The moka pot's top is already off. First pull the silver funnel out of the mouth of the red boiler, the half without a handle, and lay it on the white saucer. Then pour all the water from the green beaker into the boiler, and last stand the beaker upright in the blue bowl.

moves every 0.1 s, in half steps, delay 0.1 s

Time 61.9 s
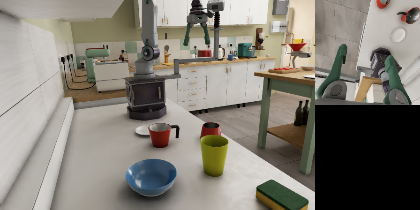C516 R546505504500600500404500471100

hold
R502504494500504500500
R504510488499510502483
R509522474500518503500
R514534461499528504475
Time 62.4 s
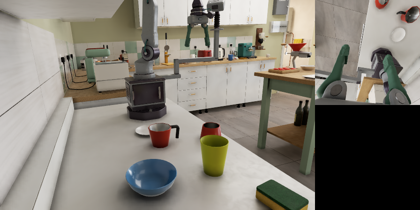C516 R547506502500600499403500475084

R516546447498540506500
R516556437496548505473
R513566431496550505500
R513570428495552504473
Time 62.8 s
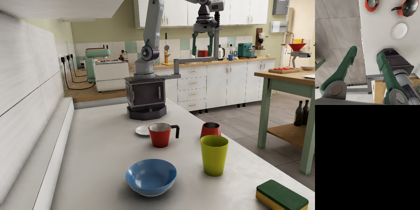C516 R550517490495600500400496506047

R510574428495552504500
R506578428495552504465
R501582427493552502500
R499586427492552501500
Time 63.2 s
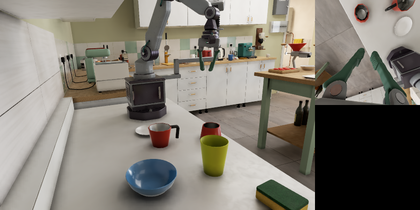C516 R551536472492600499412493548000

R493588428492552501500
R490590429492552501500
R486594431493552500500
R481594434493552500500
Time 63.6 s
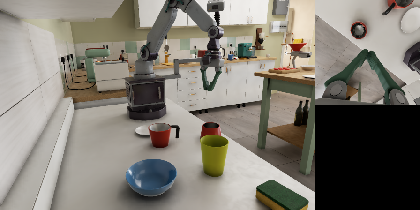C516 R549553459490599499434494575000

R478588442491548499500
R481576451491542499500
R484558464494532498500
R489540475497520498500
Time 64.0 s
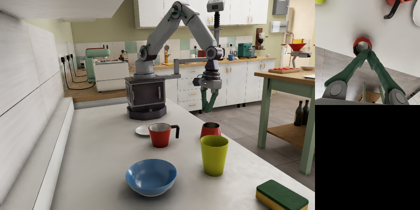C516 R545571447489599498462498593000

R493522485498512499500
hold
R500500500497500500500
hold
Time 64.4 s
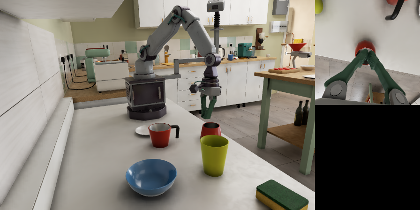C516 R544575445490599497469500595000

R500500500
hold
R502504501500500503500
R508512503498500506500
R514524505496502512500
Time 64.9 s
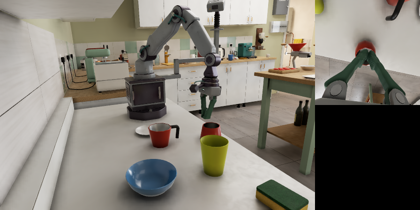C516 R544575445489599497469500595000

R515534506494502518500
R512540507494502518500
R505544504494502515500
R498542499495500511500
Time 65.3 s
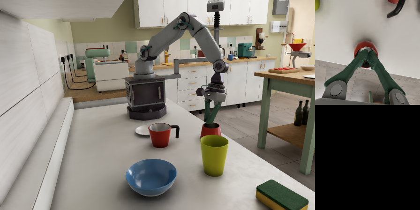C516 R547583446477597493470499596000

R494538498
R494534498498500503500
R496530499
R500524500
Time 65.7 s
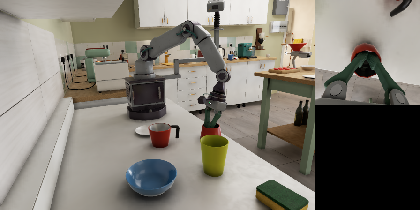C516 R546591446472596491471500596000

R500518500
R500512500501500498500
R502508501502500497500
R508504503503500492500
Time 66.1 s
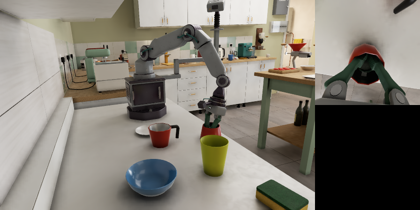C516 R546594446473596492471500596000

R512504504505500486500
R514504505506500482500
R514502505506500482519
R510502503505500486500
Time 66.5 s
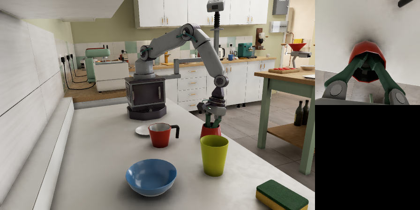C516 R548595447482598495471500596000

R507502500
R502502501500500497500
hold
hold
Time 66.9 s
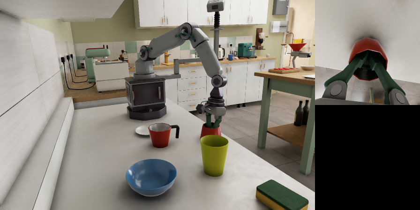C516 R549595447487599496471500596005

hold
hold
hold
hold
hold
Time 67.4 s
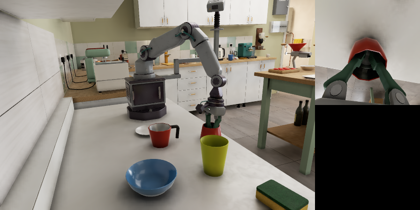C516 R549595447487599496471500596009

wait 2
R502498501504500495500
R502498501504500491500
R502496501506500485500
R502494501507500480500
R502490501506500478500
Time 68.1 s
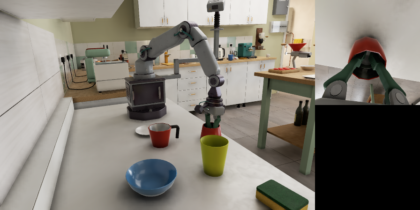C516 R550595447496600499471499596009

R501488498506500478500
R502486501508500479500
R502484501508500479500
R502480501508500479500
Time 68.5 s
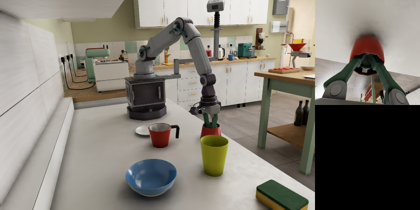C516 R550592447512599504471500596009

R504478501508500476500
R506472499506500478500
R506464499506500482500
R504454501503500490500
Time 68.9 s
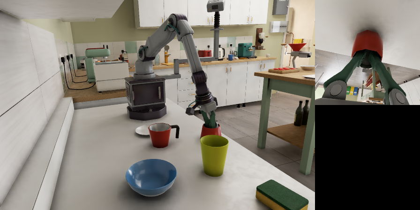C516 R550587447528596508471500596009

R504448501501500496500
R503454502
R502468501
R500484500
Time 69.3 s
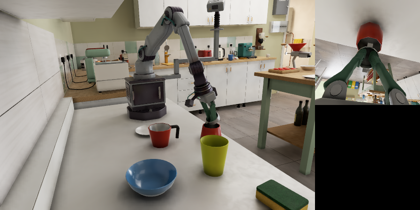C516 R551577448531595509471500596009

R500494500
hold
hold
hold
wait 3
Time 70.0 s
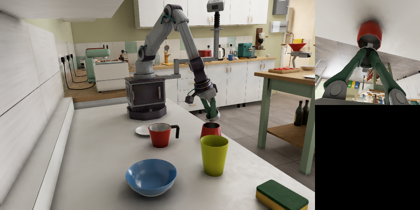C516 R551575448531595509471500596009

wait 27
R488502506502500504500
R472502514505504511500
R449504522506508519500
R430506528507510525500
R411510534508514533500
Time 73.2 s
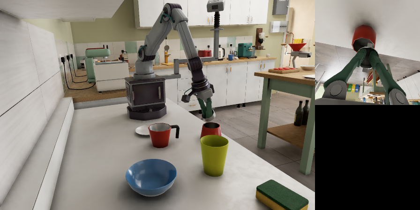C516 R543576451522597512475494597009

R397512539507516537500
R389514540506516539500
R387514539505516538500
R389514538505516538500
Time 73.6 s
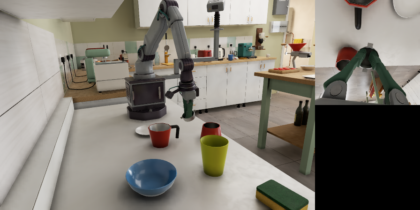C516 R525578459501599515487485598009

R390512536503518537500
R388512535501518536500
R391514534500516534500
R406520531499514529500
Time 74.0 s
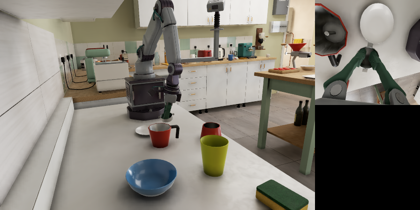C516 R501581467479596519504481598009

R424526526499512522500
R448528521499510514500
R468528514499506509500
R485522507
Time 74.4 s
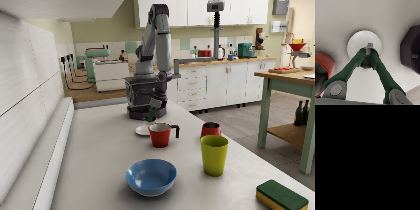C516 R485586473466592522516483597009

R496514502500500503500
R500508500
hold
hold
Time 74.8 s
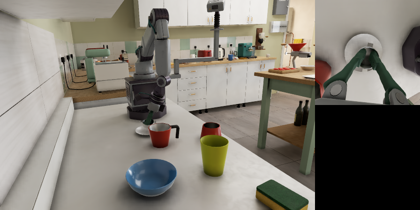C516 R483590474464591522518483597009

hold
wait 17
R500504500
R502510501
R502516501
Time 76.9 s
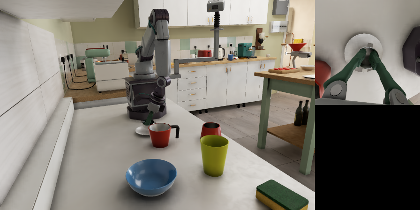C516 R483590474464591522518484597009

R502518501
R500514500
R500508500
R500504500
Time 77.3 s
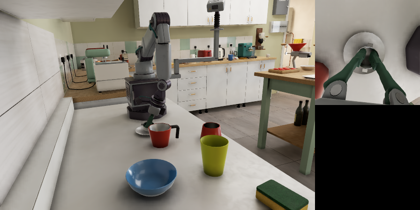C516 R483594474464591522517484597009

hold
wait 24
R500500500500500500495
R500500500500500500495
R500500500500500500495
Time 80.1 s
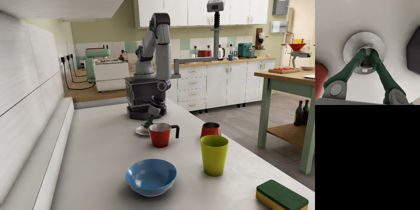C516 R483594474464591522517484597006

hold
hold
hold
R500498500
R500492500
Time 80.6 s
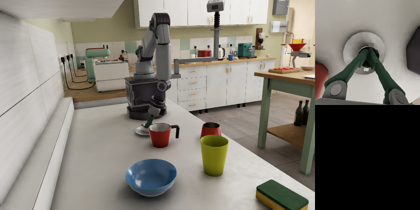C516 R483594474464591522517484597000

R500482500
R500472497
R498458486498494503500
R497446473498488506519
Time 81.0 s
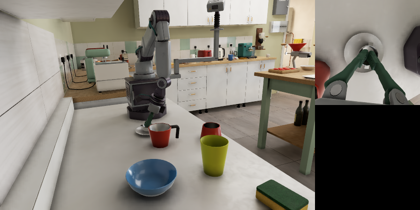C516 R483589474464591521517484597000

R500436456497478510500
R504432436494470515539
R516438417491464519500
R531448404490460517526
